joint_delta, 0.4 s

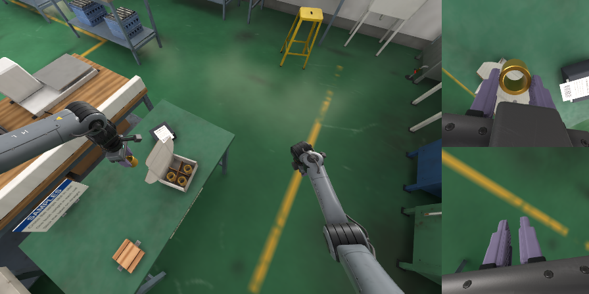R joints 24 20 -13 57 -20 -90 -81, 504 -435 900, -17 -40 -90, -95 -16 26, 16. L joints 94 51 -118 85 -69 3 -137, 504 404 1076, -3 6 -100, 99 16 -2, 44. Torso joints 632. Base. Head 0 63. Camera 223 0 1745, 45 0 -89, 0 -100 0

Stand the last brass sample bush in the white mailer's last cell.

R499500501503499498500500 L571403494530478555484490 T499 B500500500 E500500
